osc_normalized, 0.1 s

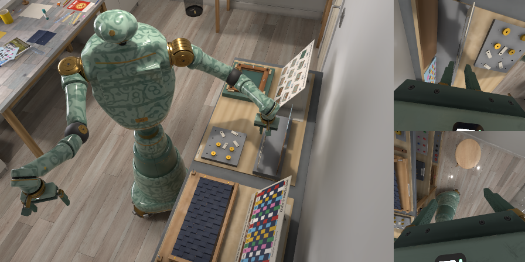R 577 -360 402, 0 1 -100, 0 -100 -1, 110. L 296 583 211, -11 5 -99, -50 -87 1, 26. Base. Camera 1223 137 1510, -61 7 -79, 19 98 -6

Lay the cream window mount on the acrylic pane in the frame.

[0.000, 0.000, 0.000, 0.000, 0.000, 0.000, -1.00, 0.002, 0.000, -0.004, 0.000, 0.000, 0.000, 0.53, 0.000, 0.000, 0.000]
